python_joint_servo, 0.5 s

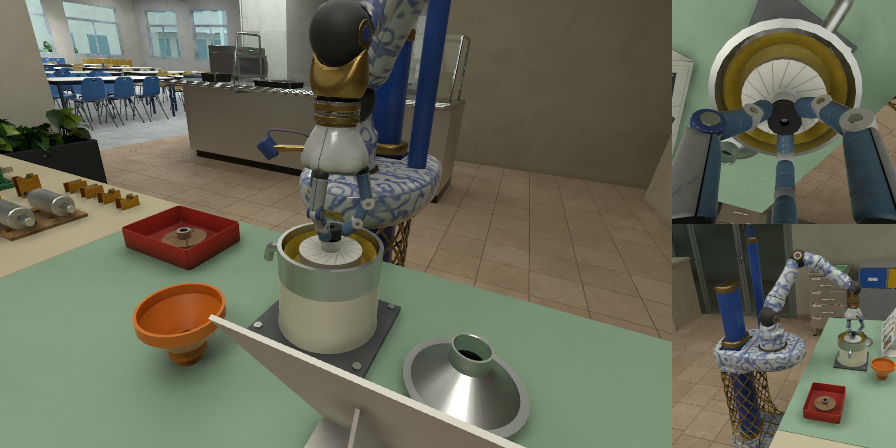R joints -65 36 -57 106 36 57 172, 471 163 177, 1 0 -100, -100 -1 -1, 25, tips 0 -20 146, 19 8 146, -16 11 146. Torso joints 554. Base. Camera 893 372 400, -82 -39 -42, -45 89 4
arm.servo_j([-1.129, 0.624, -0.995, 1.858, 0.621, 0.995, 2.994])
arm.gripper.move(0.025)
arm.move_thumb(0.000, -0.020, 0.146)
arm.move_index(0.019, 0.008, 0.146)
arm.move_middle(-0.016, 0.011, 0.146)
torso.move(0.554)
base.move(0.000, 0.000, 0.000)

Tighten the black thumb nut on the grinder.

arm.servo_j([-1.148, 0.639, -1.029, 1.853, 0.644, 1.015, 2.982])
arm.gripper.move(0.028)
arm.move_thumb(0.000, -0.021, 0.146)
arm.move_index(0.020, 0.009, 0.146)
arm.move_middle(-0.017, 0.012, 0.146)
